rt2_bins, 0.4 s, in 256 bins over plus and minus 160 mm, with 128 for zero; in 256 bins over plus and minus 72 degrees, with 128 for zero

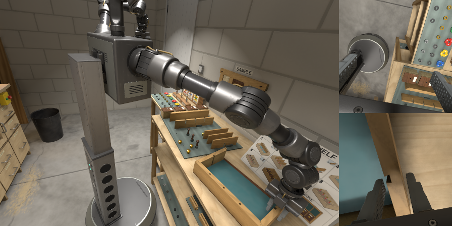R 287 -808 937, 0 -1 -100, -13 -99 1, 33. L 423 402 1372, 0 0 -100, 94 -33 0, 110. Base. Camera -287 -786 1519, 59 66 -47, 77 -64 8

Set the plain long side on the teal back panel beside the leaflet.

0 137 148 163 129 128 127 180 128 128 128 128 128 128 0 128 128 128
